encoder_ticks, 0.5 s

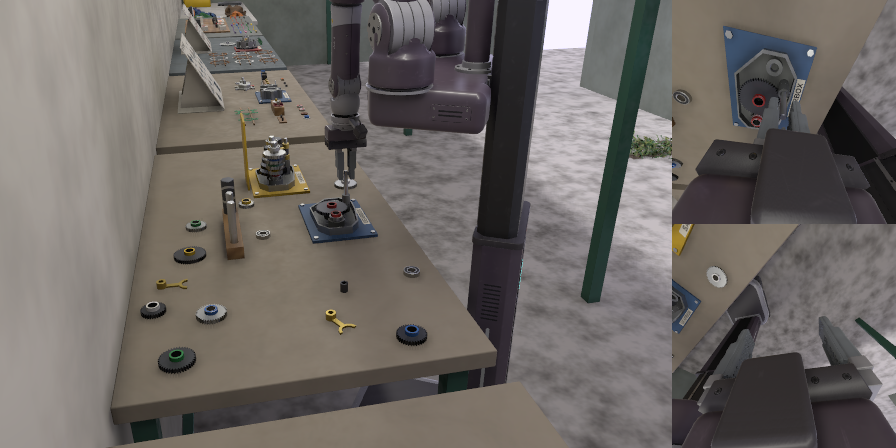R joints 54 16 16 123 1 25 -54, 239 -434 311, 0 0 -100, 0 -100 0, 94. L joints -50 27 63 86 0 5 -8, 243 -28 111, -1 1 -100, -85 -53 0, 18. Torso joints 922. Base. Camera -217 1331 648, 31 -85 -43, -94 -33 -1
2661,2226,2227,3452,2054,2335,1429,94,1482,2354,2763,3028,2045,2103,1955,18,922,0,0,2048

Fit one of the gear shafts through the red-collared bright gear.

2660,2226,2227,3453,2053,2335,1430,94,1576,2240,2747,3127,2042,2132,1865,18,922,0,0,2048
